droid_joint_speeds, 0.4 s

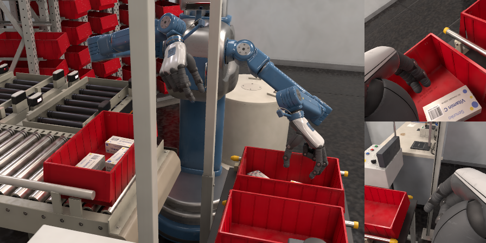R joints 100 14 -73 83 -114 75 -92, 827 173 419, 6 51 -86, 99 -12 -1, 51, tips 21 16 176, 21 116 178, 9 62 105, -14 57 94, -30 55 85. L joints 35 56 -17 106 33 -109 91, 719 572 109, 17 -17 -97, -26 -96 12, 81, tips 22 -15 177, 34 -118 178, 9 -118 178, -14 -57 94, -30 -56 85. Torso joints 272. Camera 2142 467 926, -88 -23 -42, -26 97 1

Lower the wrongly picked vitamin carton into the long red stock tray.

[0.00, 0.00, 0.00, 0.00, 0.00, 0.00, 0.00, 0.62, 0.000, 0.000, 0.000, 0.000, 0.000, 0.000, 0.000, 0.000, 0.000, 0.000, 0.000, 0.000, 0.000, 0.000, 0.000, -0.16, -0.05, -0.04, -0.05, -0.12, 0.17, 0.05, 0.41, 0.000, 0.000, 0.000, 0.000, 0.000, 0.000, 0.000, 0.000, 0.000, 0.000, 0.000, 0.000, 0.000, 0.000, 0.000, 0.000]
